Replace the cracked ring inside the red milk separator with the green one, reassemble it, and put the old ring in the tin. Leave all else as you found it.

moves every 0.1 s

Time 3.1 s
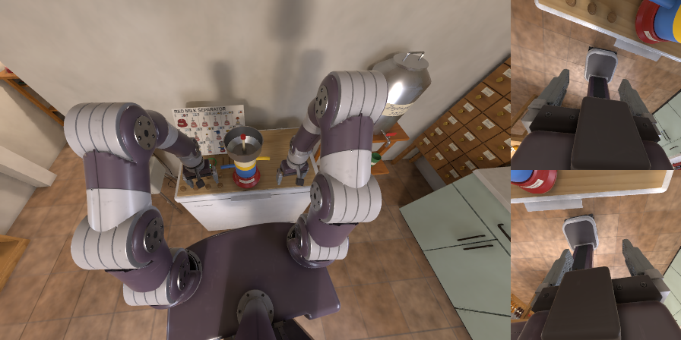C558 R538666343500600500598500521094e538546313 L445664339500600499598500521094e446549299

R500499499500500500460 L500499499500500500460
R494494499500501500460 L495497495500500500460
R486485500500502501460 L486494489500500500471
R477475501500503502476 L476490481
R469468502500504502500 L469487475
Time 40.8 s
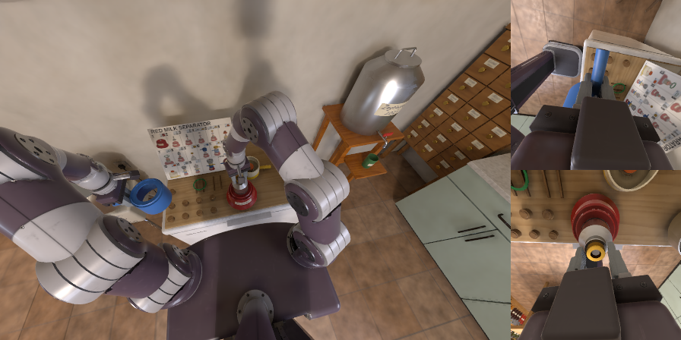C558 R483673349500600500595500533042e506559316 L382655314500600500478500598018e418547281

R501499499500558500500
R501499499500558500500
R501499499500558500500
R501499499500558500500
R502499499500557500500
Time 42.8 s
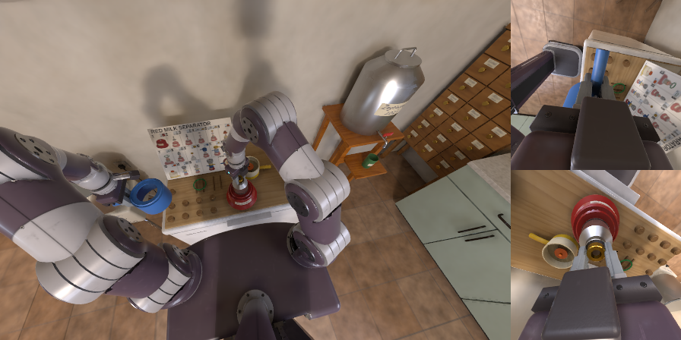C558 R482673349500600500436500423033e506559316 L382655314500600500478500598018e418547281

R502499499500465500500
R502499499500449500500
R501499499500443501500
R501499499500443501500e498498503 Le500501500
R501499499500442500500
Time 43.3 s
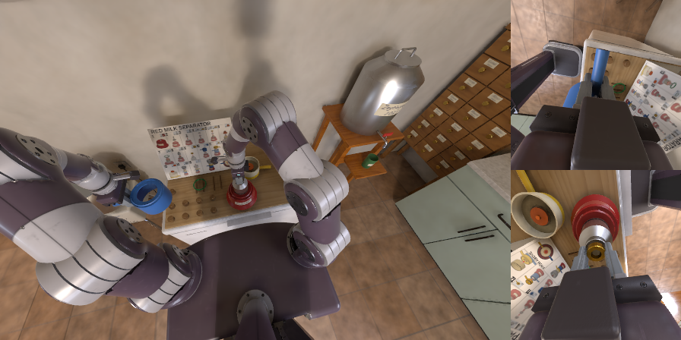C558 R482673349500600500523500403033e506559316 L382655314500600500478500598018e418547281

R501499499500442500500
R501499499500443501500
R502499499500442501500
R501499499500442500500
R501499499500442500500
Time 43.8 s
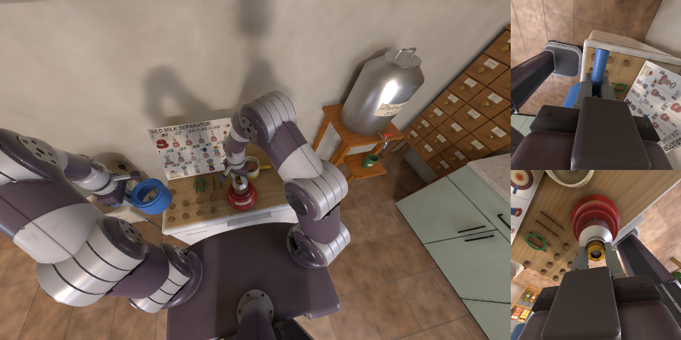C558 R482673349500600501596500471033e506558317 L382655314500600500478500598018e418547281

R501499499500442500500
R502499499500442501500
R502499499500443500500
R501499499500442500500
R501499499500442500500
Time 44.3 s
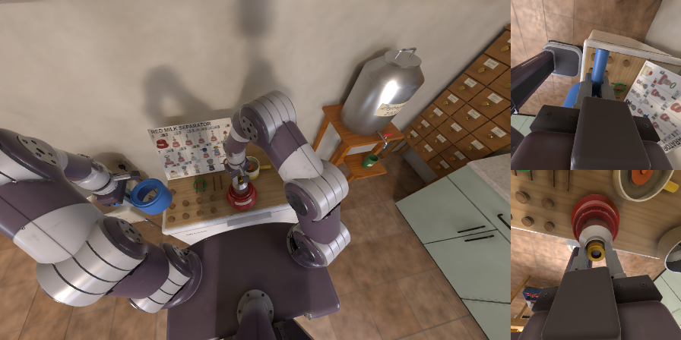C558 R482673349500600501573500568033e506558317 L382655314500600500478500598018e418547281

R501499499500442500500
R502499499500443500500
R502499499500443500500
R502499499500443500500
R502499499500442500500
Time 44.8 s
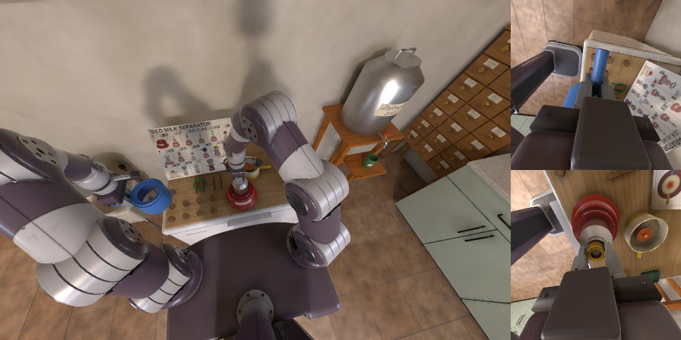C558 R483673349499600501479499598033e506558317 L382655314500600500478500598018e418547281

R502499499500442500500
R502499499500442500500
R502499499500442500500
R502499499500442500500
R502499499500443500500
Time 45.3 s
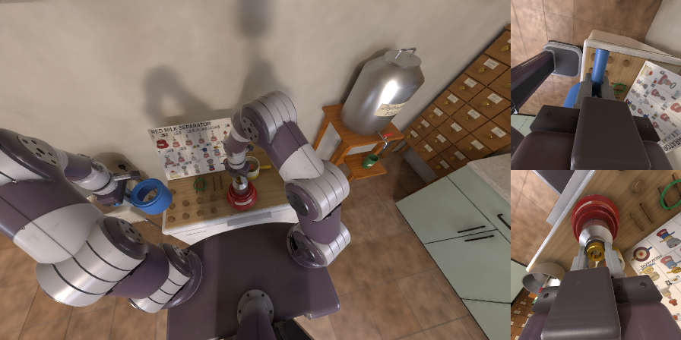C558 R483673349499600500405499531033e506558317 L383655314500600500478500598018e418547281

R501499499500442500500
R501499499500442500500
R502499499500455500500
R502499499500477500500
hold
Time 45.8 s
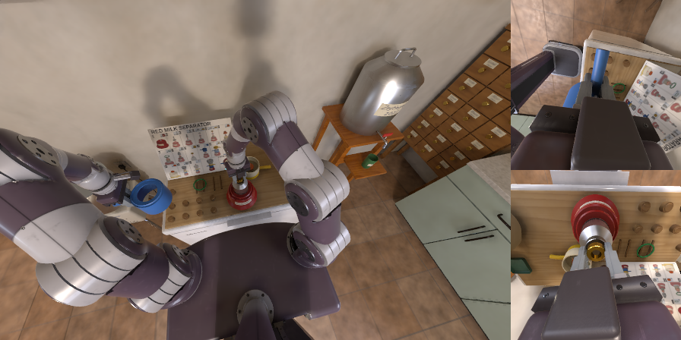C558 R483673349499600500408500460033e506559317 L382655314500600500478500598018e418547281

hold
R502499499500500500510
R502499499500500500509
hold
hold
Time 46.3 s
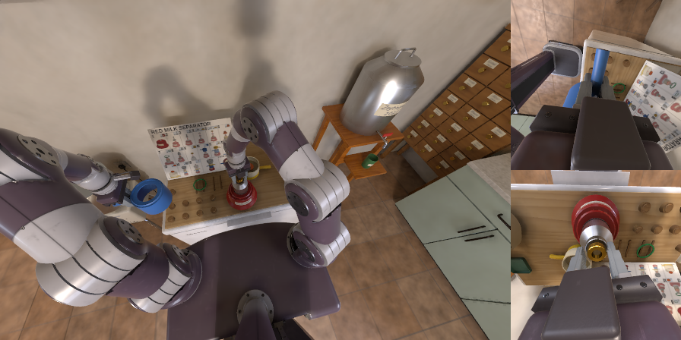C558 R483673349499600500408500460042e506558316 L382655314500600500478500598018e418547281

R500500499500504500500
R501500499500523500500
R501499499500544500500
R502499499500555500500
R501499499500558500500
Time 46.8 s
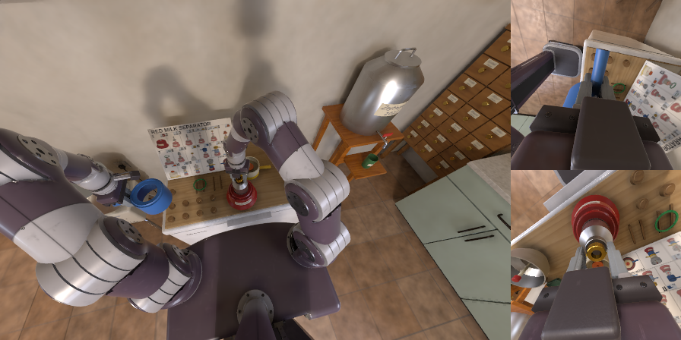C558 R483673349499600500402499521042e506559316 L382655314500600500478500598018e418547281

R501499499500558499500
R501499500500558499500
R501499499500558500500
R501499499500557500500
R502499499500558500500
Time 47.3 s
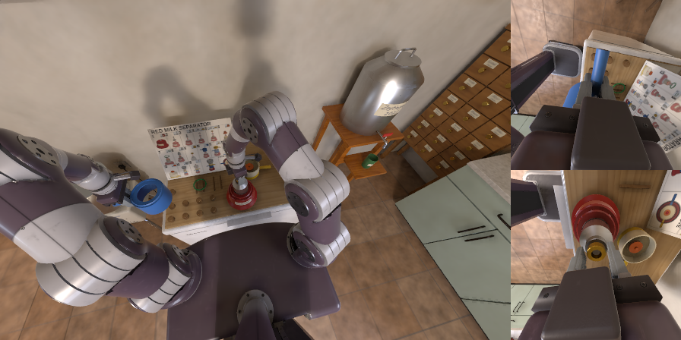C558 R482673349500600500469500595042e506559316 L382655314500600500478500598018e418547281

R502500499500558500500
R501500499500558500500
R501499499500558500500
R501499499500558500500
R501499499500557500500
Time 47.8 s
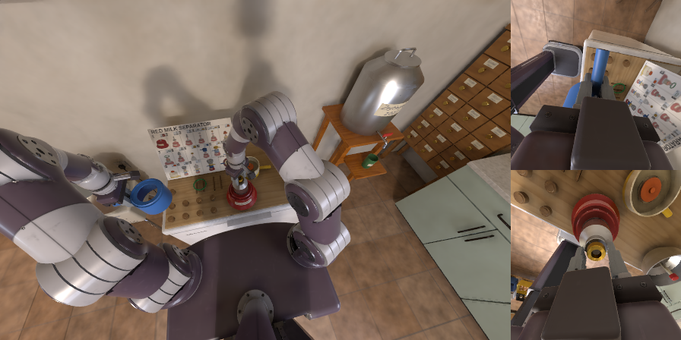C558 R482673349500600500567500574042e506559316 L382655314500600500478500598018e418547281

R501499499500557500500
R502499500500557500500
R502499500500558500500
R501499499500558500500
R501499499500558500500
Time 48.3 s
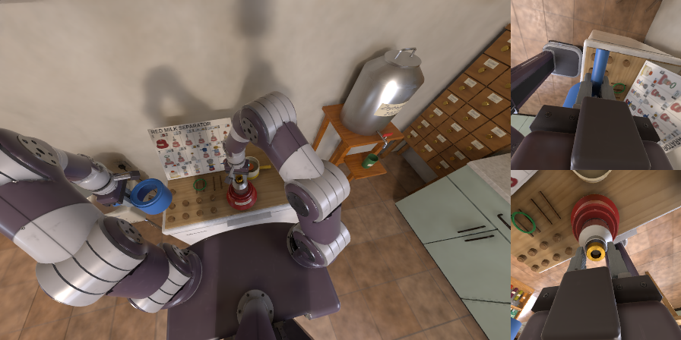C558 R482673349500600500598500480042e506559316 L382655314500600500478500598018e418547281

R501499499500558500500
R502500499500557500500
R501500499500558500500
R501499499500558500500
R501499499501557500500
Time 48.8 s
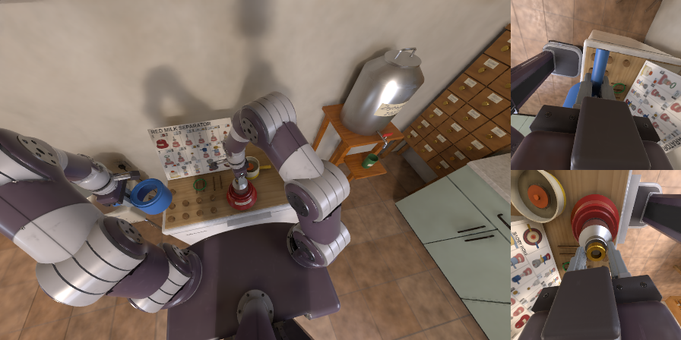C558 R482673349500600500532500405042e506559316 L382655314500600500478500598018e418547281

R502499499501558500500
R502499499500558500500
R501499499500558500500
R501500499500554500500
R501500499500534500500
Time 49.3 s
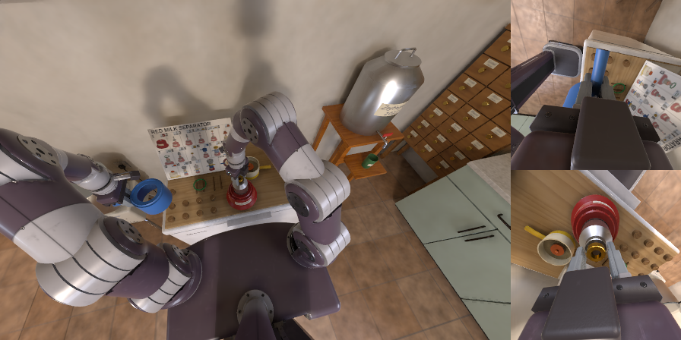C558 R482673349500600500438500421042e506559316 L382655314500600500478500598018e418547281

hold
hold
hold
R502499499501500500460
R502499499501500500460
R501499499500500500460
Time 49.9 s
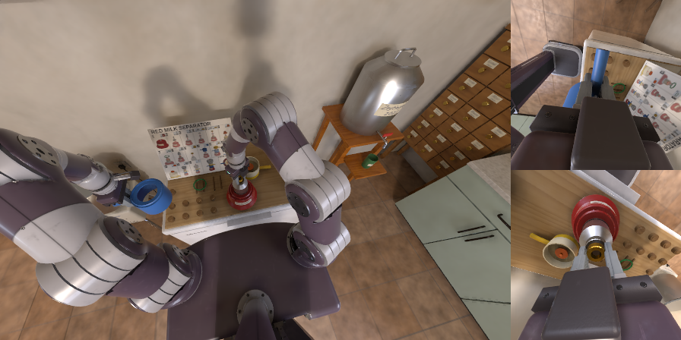C558 R483673349500600501435500424032e506559316 L382655314500600500478500598018e418547281

hold
R501499499500488500500
R501499499500465501500
R501499499500449501500
R501499499500444500500
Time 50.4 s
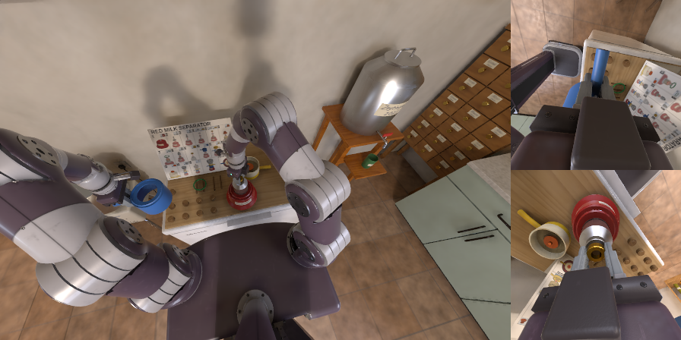C558 R482673349500600501472501404032e506559316 L382655314500600500478500598018e418547281

R501499499500443500500
R501499499499442500500
R501499499499442500500
R501499499500442500500
R501499498500442501500
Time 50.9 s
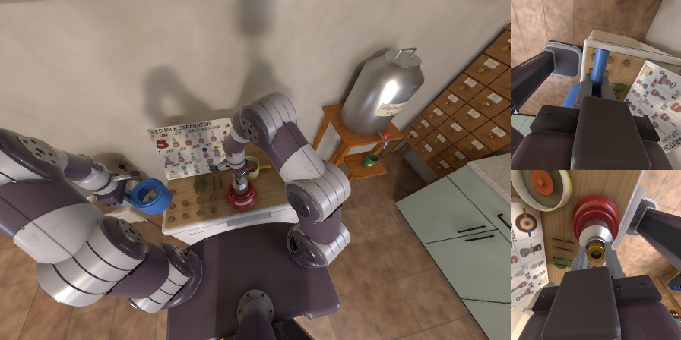C558 R482673349500600501568501427032e506559316 L382655314500600500478500598018e418547281

R502499498500442500500
R502499499499442500500
R501499499499442500500
R501499499500442500500
R502499499500443500500
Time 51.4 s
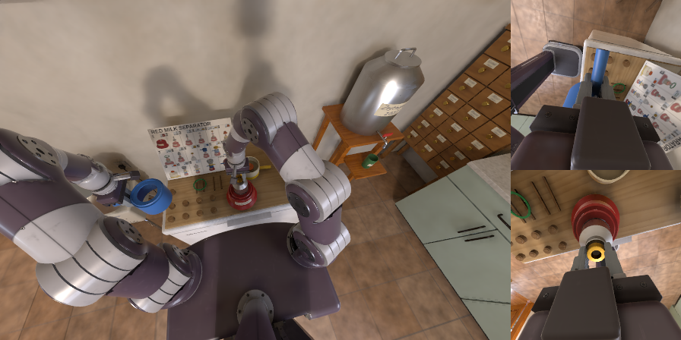C558 R482673349500600500598500522032e506559316 L382655313500600500478500598018e418547281

R502499499500442500500
R502499499500442500500
R502499499500442500500
R502499499500443500500
R502499499500443500500e498498502 Le500501500
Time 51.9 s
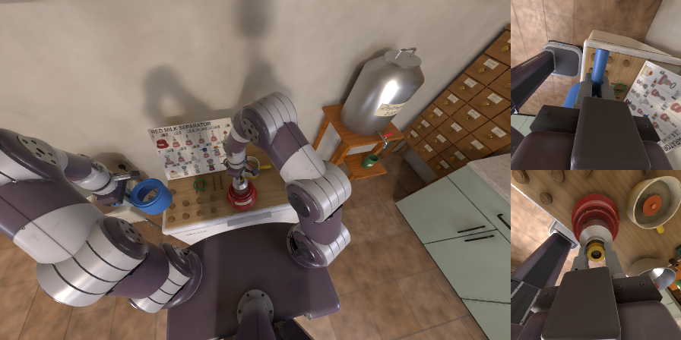C558 R483673349500600500530500595032e506559316 L383655314500600500478500598018e418547281

R502499499500442500500
R502499499500442500500
R502499499500443500500
R502499499500443500500
R502499499500442500500
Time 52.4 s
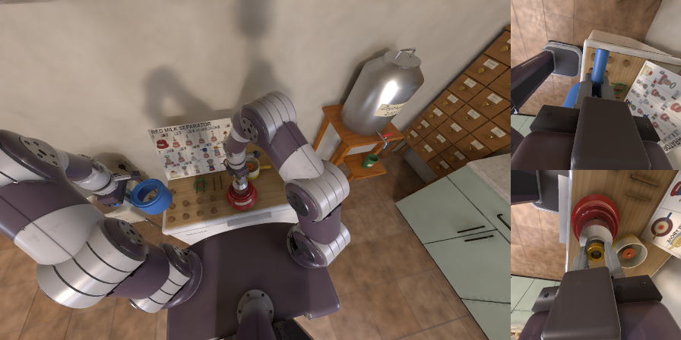C558 R483673349500600501441499581032e506559316 L383656314500600500478500598018e418548281

R502499499500442500500
R501499499500443500500
R501499499500442500500
R501499499500442500500
R502499499500454500500
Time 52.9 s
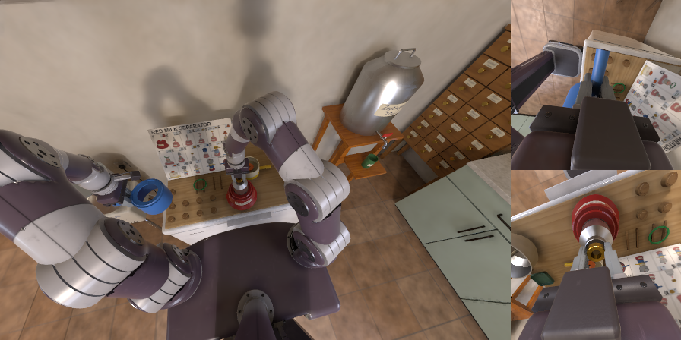C558 R482673349500600500402500480032e506559316 L382656314500600500478500598018e418548281

R502499499500477500500
hold
hold
R501499499500500500510
hold
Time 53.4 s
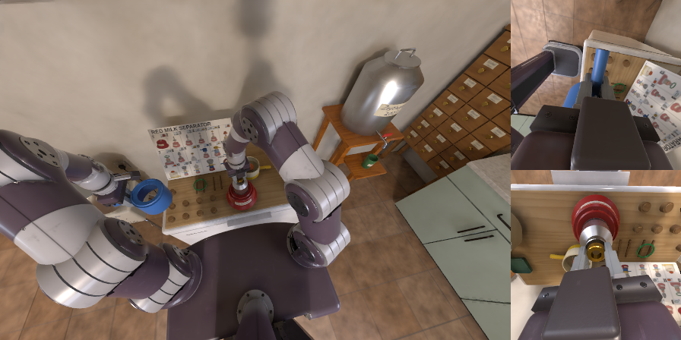C558 R483673349500600500408500460042e506559316 L382656314500600500478500598018e418548281

hold
hold
R501499500500504500500
R501499500500523500500
R502499499500543500500
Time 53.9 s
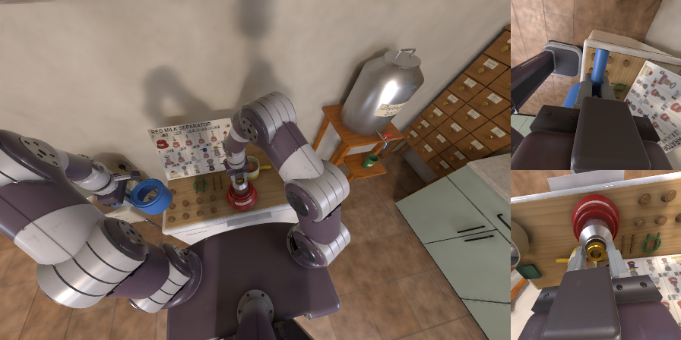C558 R482673349500600500402500481042e506559316 L382656314500600500478500598018e418548281

R502499499500554500500
R501499499500557500500
R501500499500557500500
R501500499500556500500
R502499499500556500500
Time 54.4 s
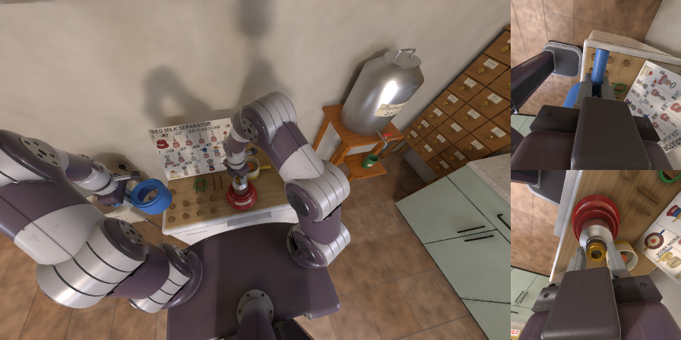C558 R482673349500600500432500573042e506559316 L382656314500600500478500598018e418548281

R502499499500557500500
R501499499500556500500
R501499499500557500500
R501499499500557500500
R501500499500557500500
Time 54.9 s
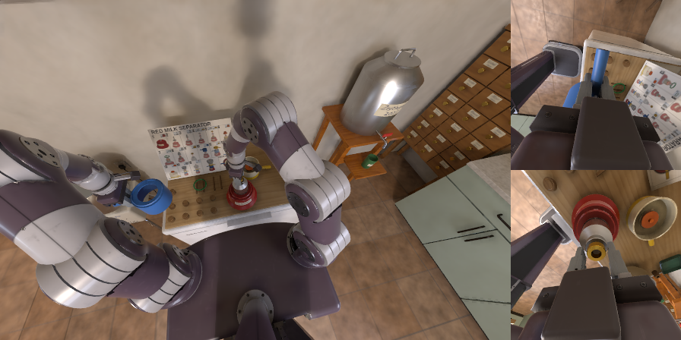C558 R482673349499600501527500596042e506559316 L382656314500600500478500598018e418548281

R501500499500556500500
R502499499500553500500
R502499499500534500500
hold
hold
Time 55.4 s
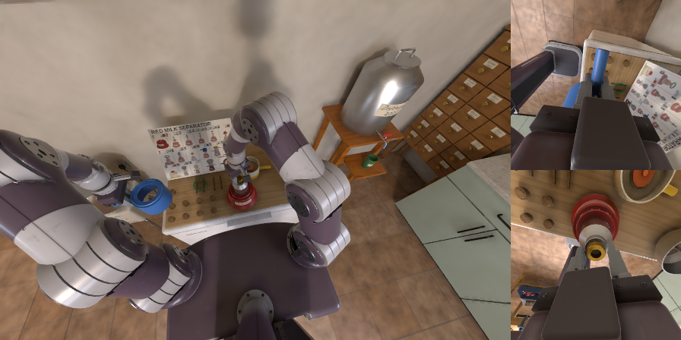C558 R483673349500600501577500563042e506559316 L382656314500600500478500598018e418548281

hold
R501499500500500500460
R501499500500500500460
R501499499500500500463
hold
R501499499500488500500
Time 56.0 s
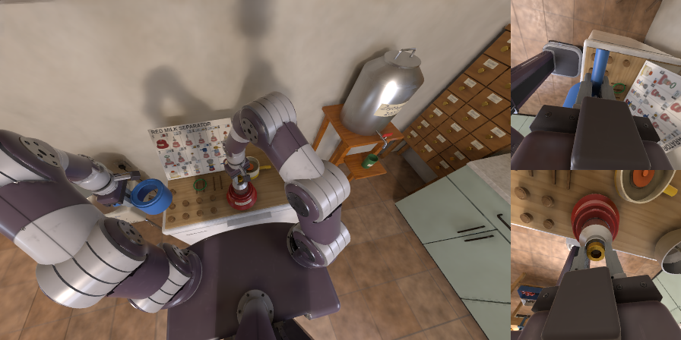C558 R482673349500600501577500563033e506559316 L382656314500600500478500598018e418548281

R501499499500466500500
R501499499500449501500
R501499499500444501500
R501499499500444500500
R501499499500444500500
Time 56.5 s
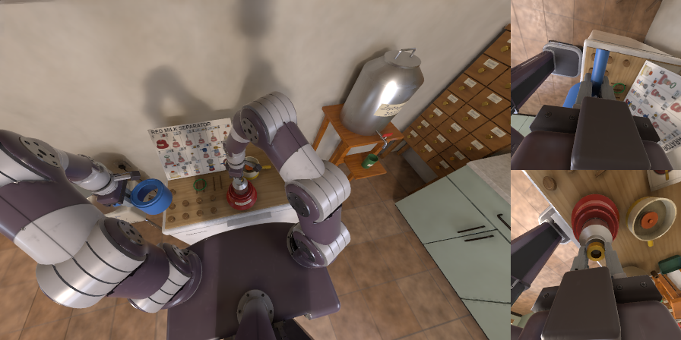C558 R482673349500600501506499600033e506559316 L382656314500600500478500598018e418548281

R501499499500443500500
R501499499500443500500
R501499499500443500500
R502499499500443500500
R502499499500444500500
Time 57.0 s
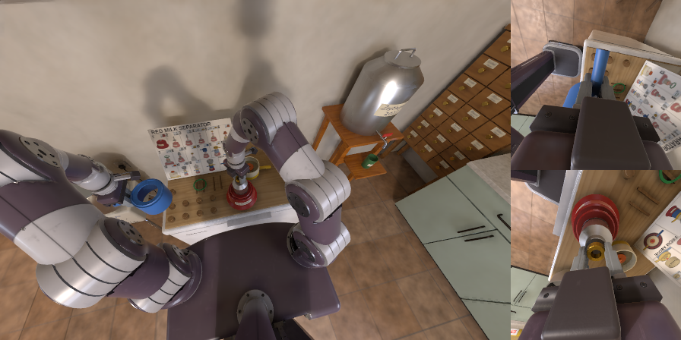C558 R482673349500600501418499557033e506559316 L382656314500600500478500598018e418548281

R502499498500443500500
R502499498500443500500
R502499499500444500500
R501498499500456500500
R501497499500478500500
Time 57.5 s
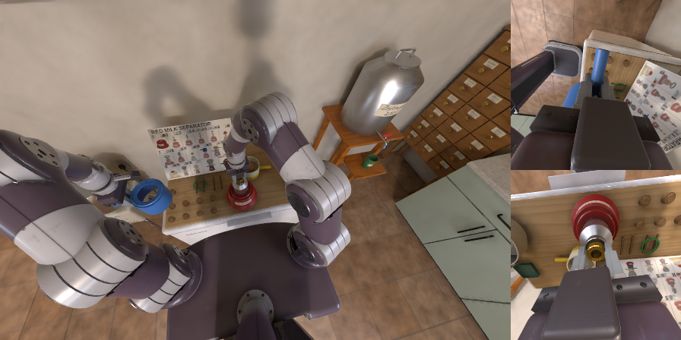C558 R482673349500600500406500465033e506559316 L382656314500600500478500598018e418548281

hold
hold
R502498499500500500500
hold
R501499499
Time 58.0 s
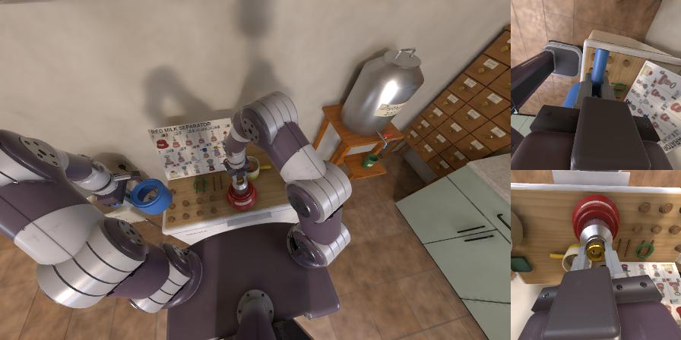C558 R483672349500600500409500459033e506558316 L382656314500600500478500598018e418548281

R501492499
R501480499
R508471499500507500500
R519471497500518500500
R526481496500528500500
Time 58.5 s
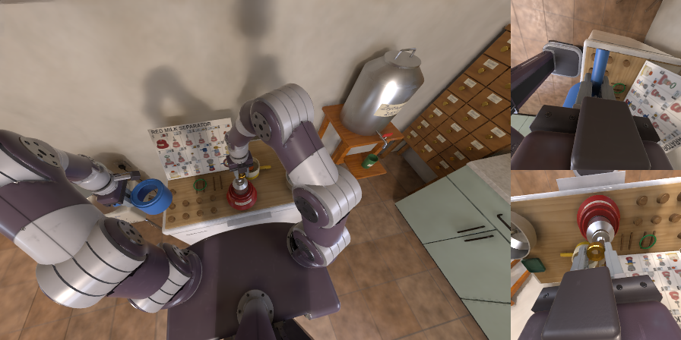C558 R487661348499600501403500475033e511552311 L383656314500600500478500598018e418548281

R528496496499533500500
R526510497499534500500
R523518498500534499500
R521522497500534499500
R519523497500534500500
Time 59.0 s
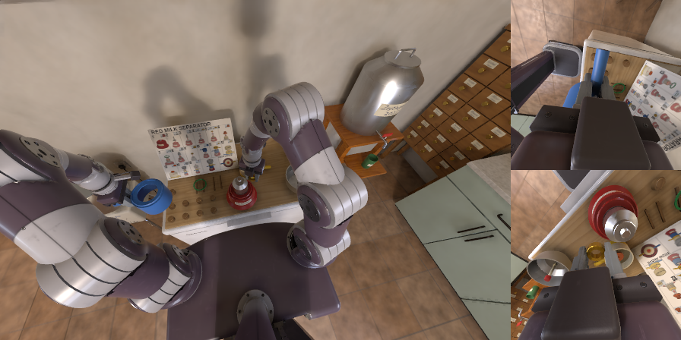C558 R499669347500600500407500536033e516552313 L382656314500600500479500598018e418548281

R519526496500535500500
R518526497501534499500
R518527497501534499500
R517527497500534500500
R517527497500534500500
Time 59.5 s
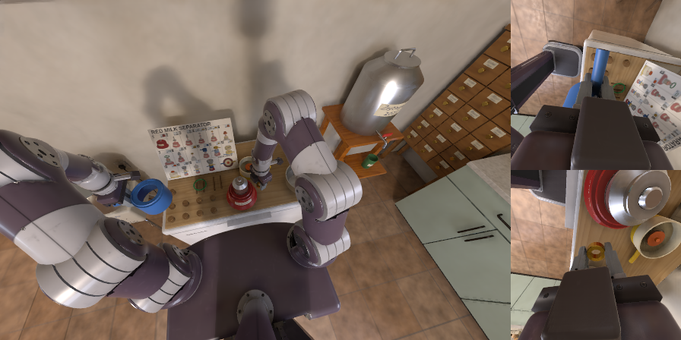C558 R506682346500600500440500580033e517560321 L382656314500600500478500598018e418548281

R517527498501534500500
R517528497501534500500
R517527497500534500500
R517527497500534500500
R517527497500534499500
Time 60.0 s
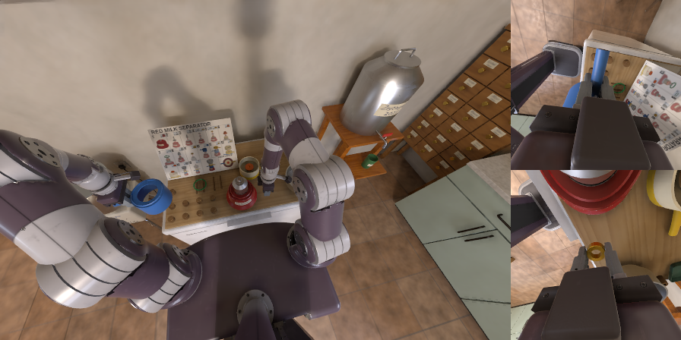C558 R515698344500600500504500600033e519572330 L382656314500600500478500598018e418548281

R517528497501534499500
R517529497501535500500
R514532498501530500500
R511538498500522500500
R507534497500512500500
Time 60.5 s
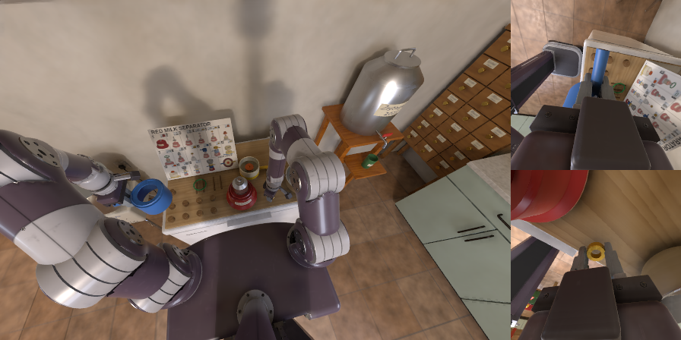C558 R522716344500600500552500585033e522588337 L382656314500600500478500598018e418548281

R503523498
R501511499501501501500
R500504499
hold
hold
